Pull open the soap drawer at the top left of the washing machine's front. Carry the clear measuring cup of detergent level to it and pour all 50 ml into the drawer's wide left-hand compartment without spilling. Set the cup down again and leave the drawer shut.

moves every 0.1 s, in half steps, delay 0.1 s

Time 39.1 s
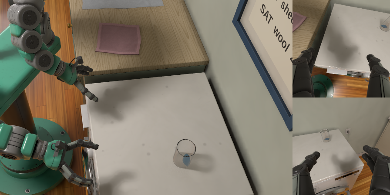C552 R481756376594535493492500400109t500436646i512562647m488562647e368690380 L473765464570570515528493404126t500575645i512426647m488426647e432670495

hold
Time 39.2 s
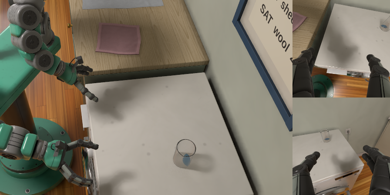C552 R481756376594535493492500400109t500436646i512562647m488562647e368690380 L473765464570570515528493404126t500575645i512426647m488426647e432670495

done
